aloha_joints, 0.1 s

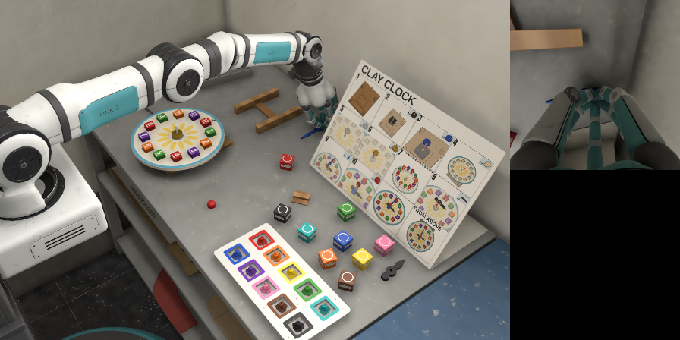R joints -9 87 25 -8 56 68, 854 92 806, 22 -8 -97, 54 -82 19, 9, tips 0 -12 147, 11 -3 147, 7 10 147, -7 10 147, -12 -4 147. Torso joints 718. Base. Camera -1 -877 1838, 39 61 -69, 82 -57 -3
[-0.151, 1.515, 0.435, -0.137, 0.984, 1.192, 0.05, 0.000, -0.012, 0.147, 0.011, -0.003, 0.147, 0.007, 0.010, 0.147, -0.007, 0.010, 0.147, -0.012, -0.004, 0.147, 0.718, 0.000, 0.000, 0.000]

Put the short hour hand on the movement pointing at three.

[-0.151, 1.531, 0.415, -0.137, 0.988, 1.191, 0.04, 0.000, -0.011, 0.147, 0.010, -0.003, 0.147, 0.007, 0.009, 0.147, -0.007, 0.010, 0.147, -0.011, -0.003, 0.147, 0.718, 0.000, 0.000, 0.000]
